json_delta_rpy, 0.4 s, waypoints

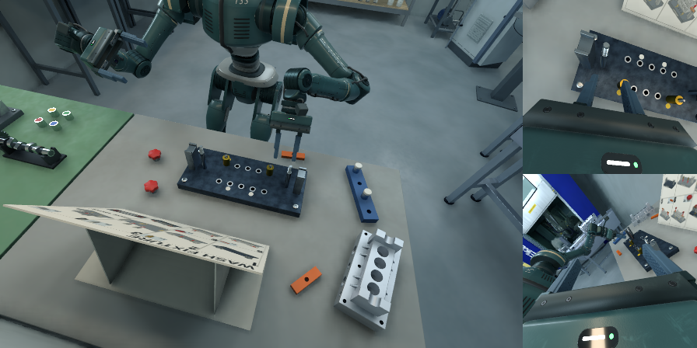R 483 -103 269, -2 100 -7, 90 -1 -43, 110. L 480 366 101, 58 13 -80, 22 -97 0, 42. Base. Camera 968 458 618, -59 -19 -78, -38 92 6

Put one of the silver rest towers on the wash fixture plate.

{"right": {"position": {"x": 0.0, "y": 0.1, "z": -0.1}}, "left": {"position": {"x": -25.3, "y": 150.7, "z": 10.3}, "rotation": {"roll": 0.4, "pitch": -0.5, "yaw": 15.1}}}
